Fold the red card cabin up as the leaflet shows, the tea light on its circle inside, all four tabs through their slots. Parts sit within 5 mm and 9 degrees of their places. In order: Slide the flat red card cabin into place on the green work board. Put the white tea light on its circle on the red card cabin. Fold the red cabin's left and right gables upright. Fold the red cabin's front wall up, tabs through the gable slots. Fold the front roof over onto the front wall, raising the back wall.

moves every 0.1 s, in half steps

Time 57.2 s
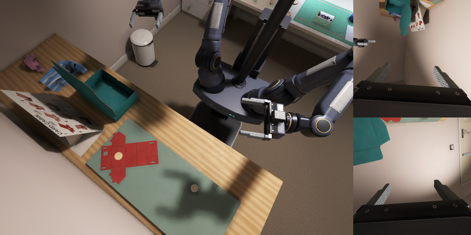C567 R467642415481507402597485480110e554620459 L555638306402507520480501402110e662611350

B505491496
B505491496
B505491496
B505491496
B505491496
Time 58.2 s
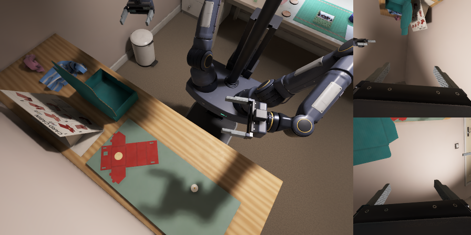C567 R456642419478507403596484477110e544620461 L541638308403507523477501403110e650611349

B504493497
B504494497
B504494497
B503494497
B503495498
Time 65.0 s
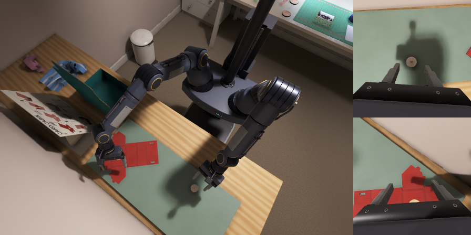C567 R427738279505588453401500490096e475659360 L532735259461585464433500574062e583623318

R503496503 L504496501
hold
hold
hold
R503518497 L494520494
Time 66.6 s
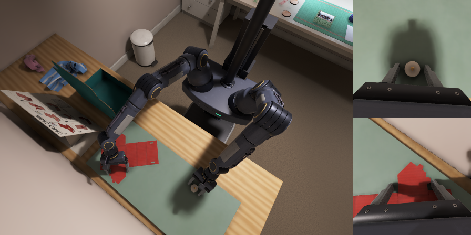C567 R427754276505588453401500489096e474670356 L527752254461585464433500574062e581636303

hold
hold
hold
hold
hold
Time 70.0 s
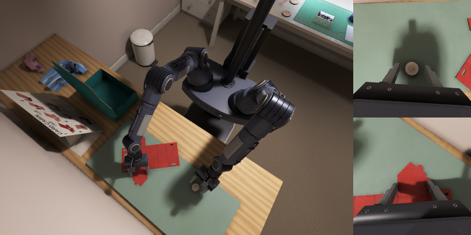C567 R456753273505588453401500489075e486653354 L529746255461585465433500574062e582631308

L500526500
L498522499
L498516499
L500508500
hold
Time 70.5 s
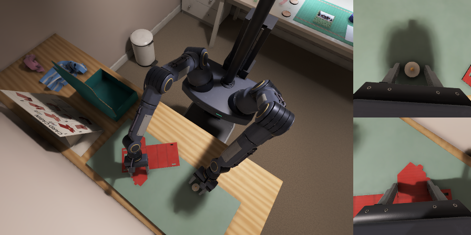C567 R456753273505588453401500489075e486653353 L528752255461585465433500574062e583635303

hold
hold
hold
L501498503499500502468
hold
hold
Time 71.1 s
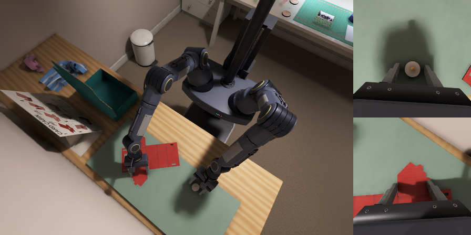C567 R456753273505588453401500489075e486653354 L529752255460585465433500574062e584636302

hold
hold
hold
hold
hold
R502498501 L500498500500500500491
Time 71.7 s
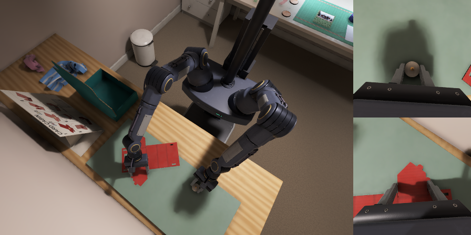C567 R456753273505588453401500489075e486653353 L529752255460585465433500574036e584636302

R511498497
R523498495 L501500503
R541498490
R555498484 L502498501
R569498480 L502490501
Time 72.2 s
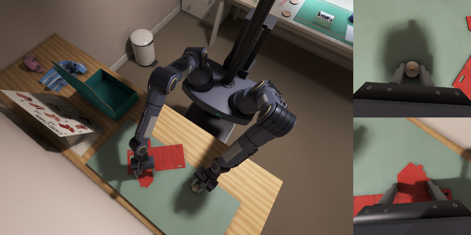C567 R466753270505588453401500489075e490652352 L528752254460585465433500574036e584636302

R574498477500502500500 L501480503
R576498478 L503472503
R576500478 L502466501
R579500477 L508464496
R574498479 L512462495
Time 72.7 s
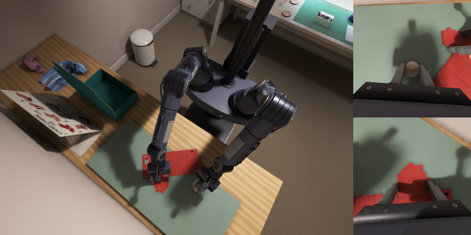C567 R484753264505588454401500490075e503650347 L529745254460585465433500574036e582630308

R569498480 L515468492
R560498483 L516474490
R542498488500502500500 L515482492
R525498493 L512488495
R511498497 L507494498
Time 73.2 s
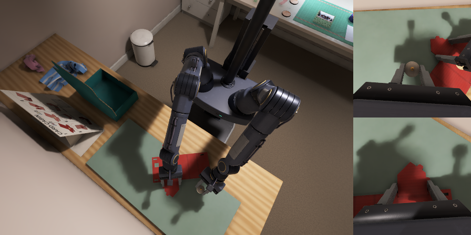C567 R498753259504589454400500491075e513650343 L533739252460585465433499574036e584627312

hold
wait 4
R499498504 L499498504
hold
hold
hold
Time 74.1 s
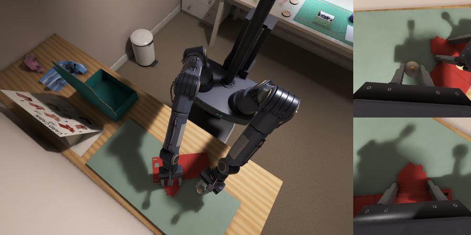C567 R498753259504589454400500491075e513650343 L533739252460585465433500574036e584627312

R499498502498500499535
hold
hold
hold
hold
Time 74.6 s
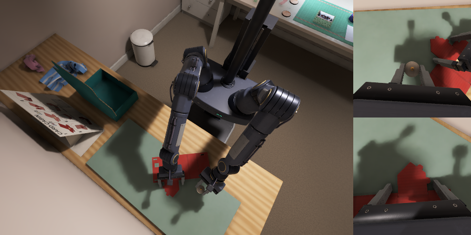C567 R498753259505588453400500491105e512649344 L533739252460585465433500574036e584627312

hold
hold
hold
R501486504
R500464506e514480509
R499442516502500501500
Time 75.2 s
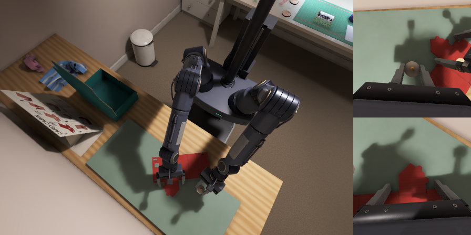C567 R498748260505588453400500490110e514647345 L533739252460585465433500574036e584627312

R499428531
R496438558506500502500 L493498508500504500500
R492474586510500501500 L480500517498510499500
R489500599513500500500 L464502528498516499500
R488510605513500500500 L448502538500524500500
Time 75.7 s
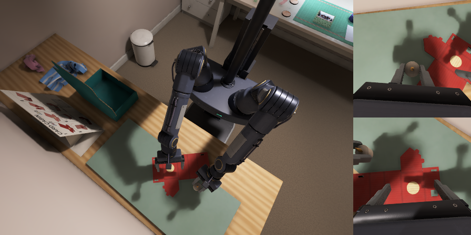C567 R496739280504592460400500491110e514633356 L527739256457585468440500580036e583627312

R489510608512500502500 L439500546500528500500e475508507
R491510608514500502500 L436500551500530500500
R491510608515498500500 L433502554500532500500
R489510608515500500500 L433502552500534500500
R488516605516500501500 L433502552500534500500
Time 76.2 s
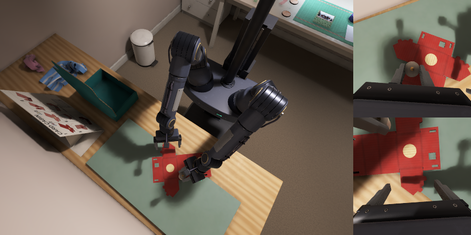C567 R493742309503596471400500490110e511623367 L509740269450585482466500594036e576630314

R491526596520500502500 L436502551500532500500
R494534580524500503500e517506485 L438508550500530500500
R498538554524500503500e528518465 L446514544500526500500
R498528527518500502500 L463520530499518502500
R498512512 L480524517499510502500
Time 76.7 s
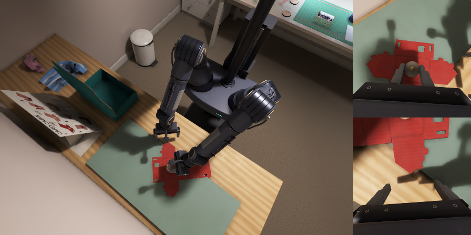C567 R492751324501599489400500490110e514625364 L495744280448585494489501599036e569635314

R501502504 L493522508
L499508502500502500500
hold
L502498501
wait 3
R502500501 L502498501
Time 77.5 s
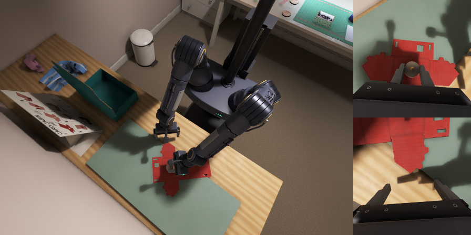C567 R492751324501599489400500490110e514625364 L495746280448585495490500600036e568637312

R503500499
hold
hold
hold
R501498503 L502512501
L502524501
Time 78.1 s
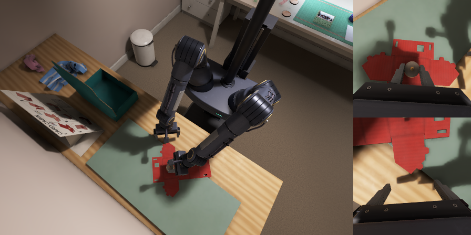C567 R492751324501599489400500490110e514625363 L495747280448585494490500600036e568637311

L502526501501500503500
L500518500
hold
L501500503
hold
hold
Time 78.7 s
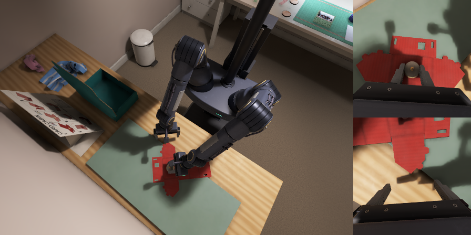C567 R492751324501599489400500490110e514625364 L495752280447585495490500600036e569641308

R502500501500500500460 L502500501500500500540
R502500501500500500460 L502500501500500500540
R501498503500500500460 L502500501500500500540
R501498503500500500460 L502498501500500500540
R501498503500500500460 L499498502500500500540
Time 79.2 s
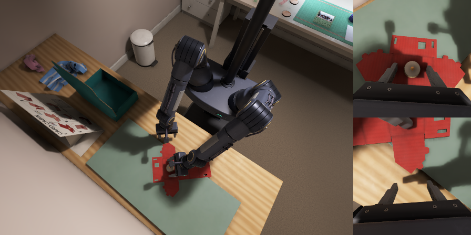C567 R492751324501599489400500490070e514625364 L495752280447585495490499600076e569641307

R500498500500500500460 L499498502498500499537
R500498500500500500460
R501500503500500500460 L502498501500500500500
R501500503499500502460 L502498501
R502498501499500502467
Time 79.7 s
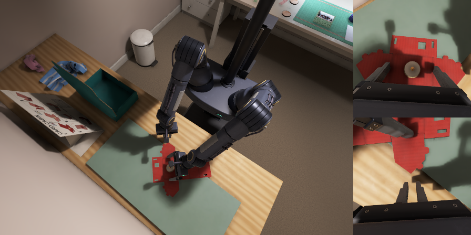C567 R492751324501599489400500490011e515625363 L495752280447585495490500600110e569641308

R502498501500500500500
hold
L501496503
L506478502
L511458499
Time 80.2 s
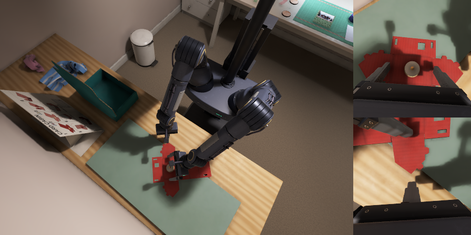C567 R492751324501599489400500490000e515625363 L496749280447585495490500600110e569639309

L514444490501502492500
L515440478504502482500e470472562
L509458465506500475500
L504486455505500470500
L501498450505500466500
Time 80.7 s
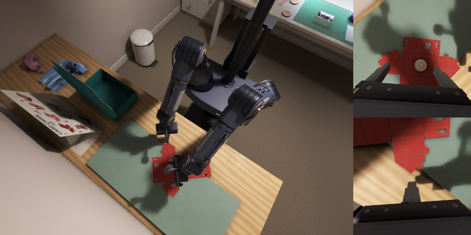C567 R492751324501599489400500490000e515625363 L498739271465594499491498600110e562637320

L503498451505500466500
L503498451505502466500
L505502451504502468500
L506520449503500470500
L504538453503500476500
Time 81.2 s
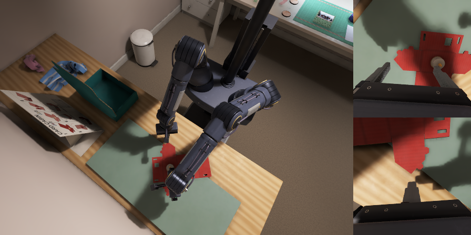C567 R492751324501599489400500490000e515625363 L499741258493600503491497600110e551657314

L504544468502500486500
L504536482
L501520492500500500500
hold
hold
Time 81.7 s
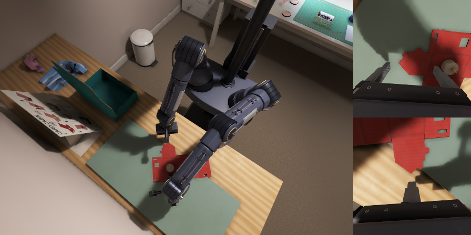C567 R492751324501599489400500490000e515625363 L499749253500600504490496599110e550671308

hold
R501508498510500501500 L501508509
R501516492520500502500 L500518513502500501500
R502520488522500503500 L500520513
R502520488522500503500 L500516513
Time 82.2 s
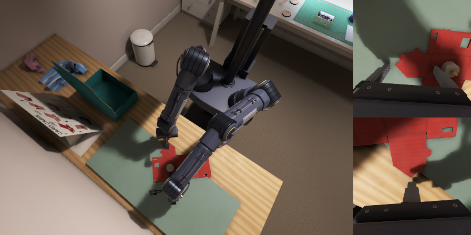C567 R492755322500600503400500490000e520630357 L499752255499600505490495599110e549671309

R502512488 L500512513
R501504490504500501500 L499508508
R502500492 L500504506
R502498492 L503504505
R502498494 L503504505
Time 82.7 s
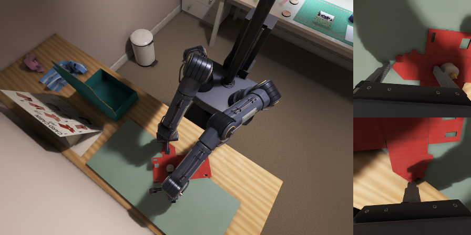C567 R492756319499600507400500490000e522634352 L498754256499600504491496599110e548670310

R501500496
hold
hold
R502498501
hold
hold
R501498498
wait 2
R501490498
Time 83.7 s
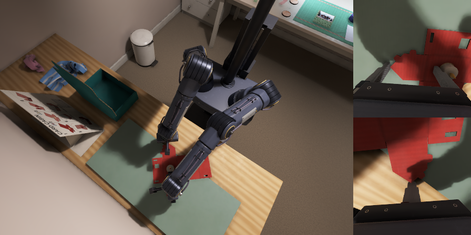C567 R492756318499600507400500490000e522635352 L498754256499600504491496599110e548670310

R501482498
R501476496496500499500 L502500507
R502472494490500499500 L502498507
R503470490485500500500 L501488509
R504470489485500500500 L501478509
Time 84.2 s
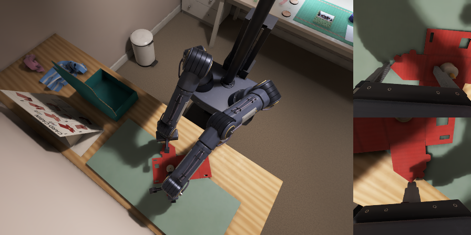C567 R492751318500600504400500490000e522630356 L498754256500600504491496599110e548670310

R504474487486500498500 L500464513
R504478487486500498500 L499458516
R502482486485500500500 L497456522
R503488490487500500500 L497462522
R501500496 L500486513
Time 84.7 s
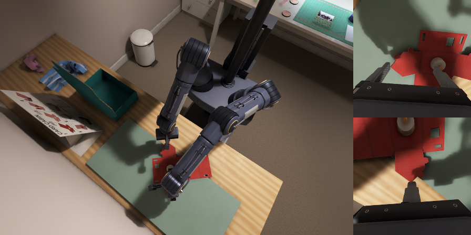C567 R493745315501600492400500491000e519625362 L498744259499600504490496599110e549662313

R501516504 L500512500
R501530511 L502532492
R500538513 L503538490
R500530513 L502530492
R500518513 L502520492
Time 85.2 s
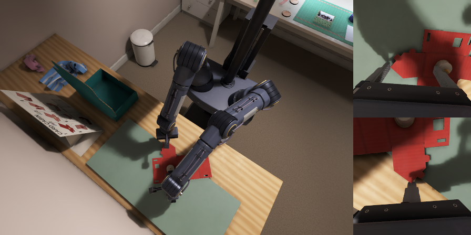C567 R492752317501600490400500491000e516628360 L498749257500600504491496599110e549668310

R501508511 L502512492
Re504506493 L504512495
R501500503502500501500
hold
hold
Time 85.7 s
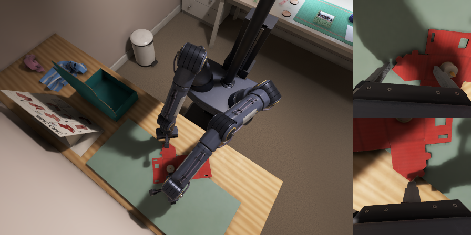C567 R492753319501600491400500490000e517629359 L499752255499600505490495599110e549671308

hold
R502506501 L503494503
R503512499500498500500 L505492506502500501500
R502508494 L504494508e496500507
R501498490 L503494511e495496509
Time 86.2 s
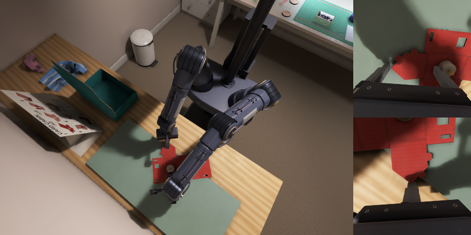C567 R493755319501600491401500490000e516630358 L499752256499600506490494599110e549670309

R502484492503500499500 L500486513499498502500e498486508
R503470497506500500500 L501476509501498503500
R502464494506500502500 L501472511501500503500
R503464490506500502500 L501472511
R502464486506500500500 L501472515497500503500
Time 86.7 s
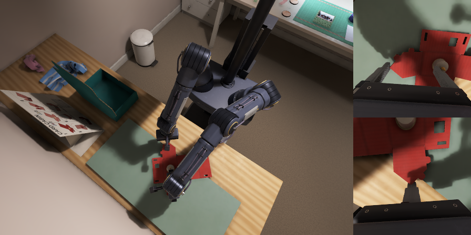C567 R493748316500600495401500489000e521628359 L499746258497600506490494599110e549664312

R504464482506500500500 L501472517494500505500
R505464478506500502500 L500472519491500503500
R504466474504500501500 L500474519489500501500
R503472471 L499476523491500501500
R504474468 L498480527491500501500
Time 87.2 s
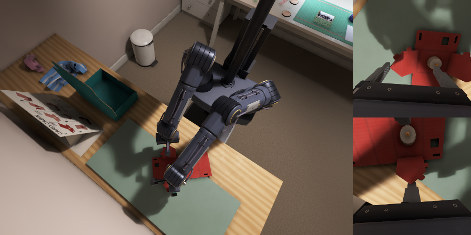C567 R493739309500600500401500490000e524628359 L498739263495600498490501599110e549652320

R506480468 L499486523493500502500
R506484466 L500488519495500503500
R505494464496500501500 L501490511501500503500
R506502462490500499500 L500492506505500504500
R504508468484500497500 L501494503509500505500
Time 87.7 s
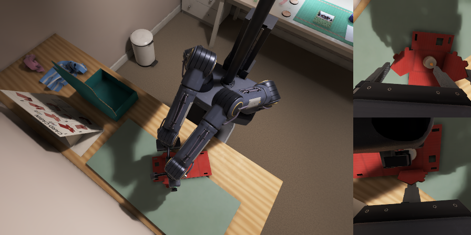C567 R495737300500600497401500490000e525630356 L498737267492600497490503599110e550647324

R503512471478500497500 L503492505513500504500
R505512478473500498500 L502490507513500504500
R505510485473500498500 L499488510511500506500
R502510492471500497500 L500488515511500506500
R502508494470500497500 L500488519511500504500
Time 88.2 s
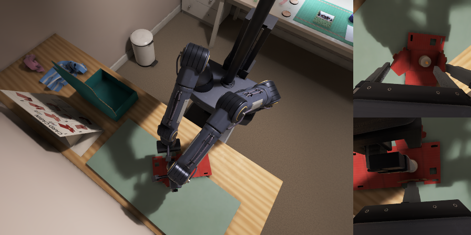C567 R495740294503596474401500490000e518628360 L498734269488599508490491599110e553647319

R500506500470500497500 L498486527511500504500
R501504504470500497500 L498488533513500504500
R499502510470500497500 L497490541513500504500
R498500512474500496500 L498494539511500504500
R499498508484500499500 L498500527503500503500
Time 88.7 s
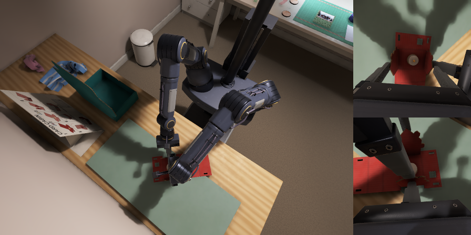C567 R495742295506586449401500490000e496627370 L497732277484597519490480597110e555644319

L501506511494500500500e492496518
L503508503492500499500e488498519
L503510503492500499500e492500512
R501500503 L501508503
R501498504 L501508503498500499500
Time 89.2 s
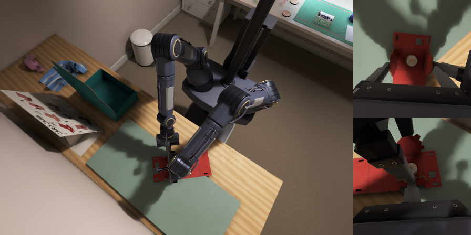C567 R495742296505584446401500490000e493628372 L497734279484598513490485598110e554642323

R501498509 L502504501498500499500
R501500511
R501498509 L502498501
hold
R502498501
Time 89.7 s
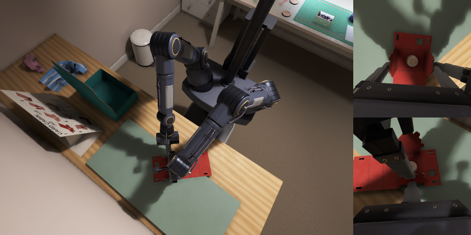C567 R495742297505584446401500490000e493627373 L497735279485598512490486599110e554643323

hold
hold
R503498497 L501498503500498500500
R504498493500498500500
R504500493 L501498503502498501500
R501500496 L501496503506500502500
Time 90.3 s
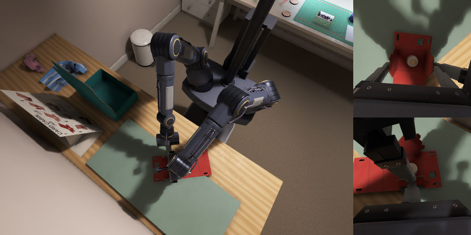C567 R495742296506584447401500489000e493628372 L497735279484598513489485598110e554643323

L503494505508500501500
L503492505510500501500
R501498503 L502494507510500501500
R501498504 L502494507510500501500
R502498507 L502496507506500502500
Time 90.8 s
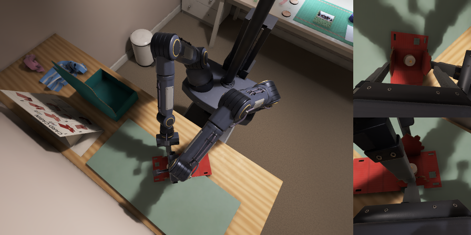C567 R495742296506584447401500489000e493628373 L497734280484597520489478597110e555644320

R501498509
R501498509 L501498504
R499500508 L501500504
L503500505
R501498503
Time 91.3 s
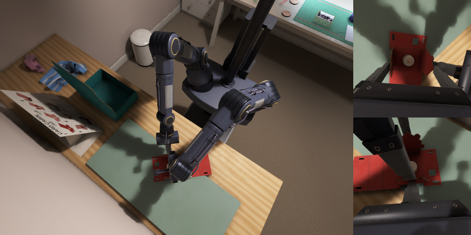C567 R495742298506584447401500489000e492628374 L497734281483596522489476597110e555644320

hold
L502498501
hold
R501498503500498500500 L503500503498498499500
L505502506494498500500
L503502505490498499500
